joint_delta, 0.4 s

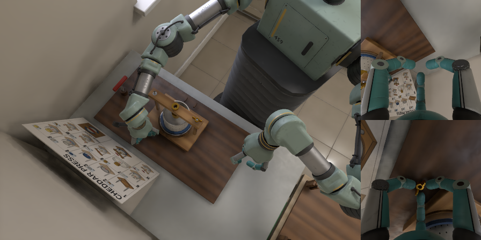R joints 72 16 -83 49 -133 96 -14, 631 -163 16, 0 0 -100, -95 -31 0, 25, tips 0 -21 132, 17 10 132, -17 10 132. L joints 75 44 -69 132 -153 126 137, 440 177 200, 29 -3 -96, -16 98 -8, 24, tips 0 20 132, 18 -11 132, -17 -10 132. Torso joints 435. Base. Camera 705 174 1031, -22 -27 -94, -78 63 0

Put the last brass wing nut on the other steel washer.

R494497501491500491499501t500500500i500500500m500500500 L500500500500500500500501t500500500i501500500m499500500 B500500500
